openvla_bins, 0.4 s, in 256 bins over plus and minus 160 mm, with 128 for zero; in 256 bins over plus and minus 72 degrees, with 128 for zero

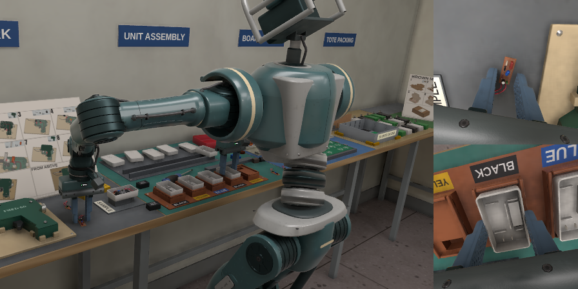R 42 90 1617, -10 95 31, -72 15 -68, 49. L -374 200 1243, -10 95 31, -85 8 -51, 24. Base. Camera 618, 9 -95 -30

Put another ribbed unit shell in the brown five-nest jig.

128 128 128 128 128 128 148 128 128 128 128 128 128 14 128 128 128
